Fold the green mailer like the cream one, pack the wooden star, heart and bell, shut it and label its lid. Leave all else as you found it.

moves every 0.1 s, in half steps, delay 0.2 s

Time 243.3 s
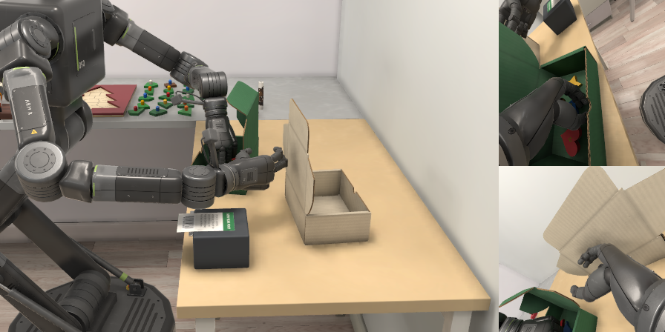C523 R507624558517507598599500483049t515515624i524578625m506579625r490540566l478539560e397615513 L477657611495599516474484595014t515468624i523440624m506439625r490460566l479461559e454613701

Li501495502
Li501494503m500497502
Li501493503m500496502
Li501492503
R503498503 Li501491502m501496502
Lm501496502
Li501490502
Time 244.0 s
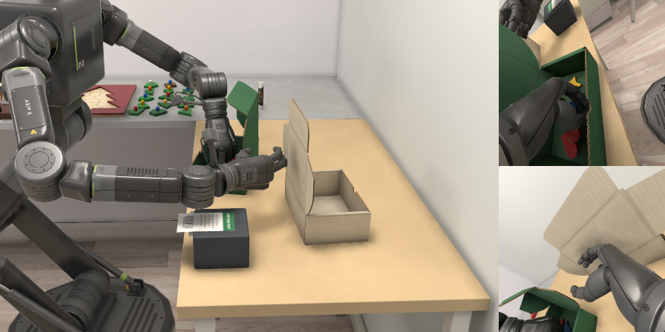C523 R506624558517507598599500483049t515515624i524578625m506579625r490540566l478539560e398615513 L477657610496599515474484595013t515468624i523442625m506439625r490460566l479461559e454613701

Li501490503m501495502
Li502489503
Li502489503
R499498516 Li502488503
R498498539e496520513
R486498550 Lm500495502
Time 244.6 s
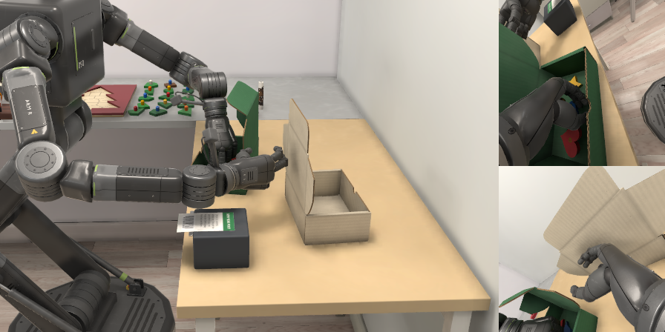C523 R507624558517507598599500483049t515515624i524578625m506579625r490540566l478539560e398615514 L477657610496599515474484595014t515468624i523440625m507439625r490460566l479461559e454613701

R468498540 Li502487503m500495502
R453498529 Lm500495503
R448500530500498500500 Li502486503
R456498540501494498500 Lm500495503
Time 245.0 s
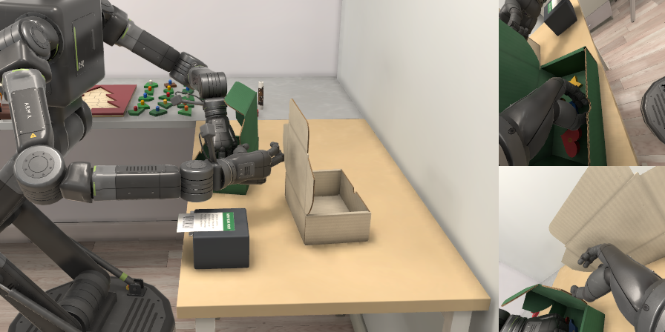C523 R503624566517507598599500483048t515515624i524578625m506579625r490540566l478539560e393618514 L477657610496599515474484595014t515468624i523440625m507438625r490460566l479461559e454613701

R467500550500492500500 Li503485504
R479500558500490500500t500496501 Lm500494503
R491500562500490500500 Li503484503
R504498560500490500500i500499500m500499500
